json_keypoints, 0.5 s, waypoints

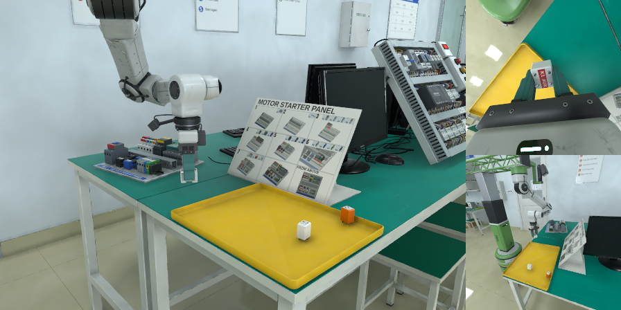R 463 -91 110, 0 0 -100, 56 83 0, 35. Base. Camera -68 -880 418, 63 73 -26, 75 -66 0
{"arm": {"points": [462.2, -91.1, 230.4, 447.2, -114.2, 110.4, 477.8, -68.6, 110.4]}, "base": [0.0, 0.0, 0.000]}

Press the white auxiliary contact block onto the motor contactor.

{"arm": {"points": [483.1, 68.8, 240.9, 475.8, 61.5, 121.0, 490.2, 75.4, 120.9]}}
